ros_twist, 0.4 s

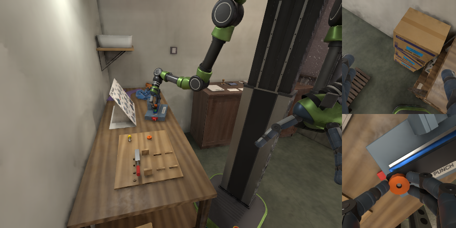R 198 -660 124, 0 1 -100, -96 -28 -1, 24, tips 0 -22 145, 12 19 146, -12 19 146. L 502 239 382, 64 0 -77, 0 -100 0, 126, tips 0 75 145, 12 -74 147, -12 -74 147. Base. Camera 889 239 618, -62 -64 -45, -73 69 2

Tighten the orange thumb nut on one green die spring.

right_twist: {linear: {x: -0.001, y: 0.000, z: 0.001}, angular: {x: -0.01, y: 0.01, z: -0.64}}
right_gripper: {position: 0.005}
right_thumb: {thumb_x: 0.000, thumb_y: 0.041, thumb_z: -0.022}
right_index: {index_x: 0.000, index_y: -0.033, index_z: -0.014}
right_middle: {middle_x: 0.000, middle_y: -0.033, middle_z: -0.014}
left_twist: {linear: {x: 0.000, y: 0.000, z: 0.000}, angular: {x: 0.00, y: 0.00, z: 0.00}}
left_gripper: {position: 0.126}
left_thumb: {thumb_x: 0.000, thumb_y: 0.000, thumb_z: 0.000}
left_index: {index_x: 0.000, index_y: 0.000, index_z: 0.000}
left_middle: {middle_x: 0.000, middle_y: 0.000, middle_z: 0.000}
cmd_vel: {linear: {x: 0.000, y: 0.000}, angular: {z: 0.000}}
